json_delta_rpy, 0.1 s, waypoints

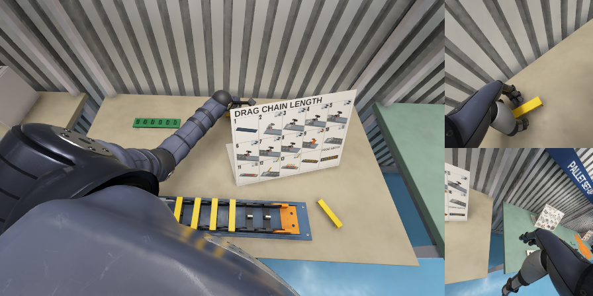R 441 -440 370, 0 0 -100, 100 0 0, 96, tips 15 -12 123, 21 106 124, 4 106 125, -13 107 122, -28 104 102. L 628 297 18, 7 -16 -98, -93 -37 0, 35, tips 14 -21 125, 24 -71 125, 6 -72 125, -10 -40 66, -21 -39 59. Base. Camera 107 37 700, 43 28 -86, 55 -84 0

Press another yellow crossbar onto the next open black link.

{"right": {"position": {"x": -0.1, "y": -0.2, "z": 0.2}, "thumb": {"thumb_x": 0.0, "thumb_y": 0.1, "thumb_z": 0.0}}, "left": {"position": {"x": -0.1, "y": -0.1, "z": 0.2}, "rotation": {"roll": 0.1, "pitch": -0.2, "yaw": 0.0}, "grip": 0.35, "thumb": {"thumb_x": 0.6, "thumb_y": -2.5, "thumb_z": 0.0}, "index": {"index_x": 0.0, "index_y": 1.5, "index_z": 0.5}, "middle": {"middle_x": 0.0, "middle_y": 2.0, "middle_z": 0.0}, "ring": {"ring_x": 0.0, "ring_y": -0.1, "ring_z": -1.7}, "little": {"little_x": -0.6, "little_y": -0.8, "little_z": -0.5}}, "base": {"forward": 0.0, "left": 0.2, "turn_left": 0.0}}
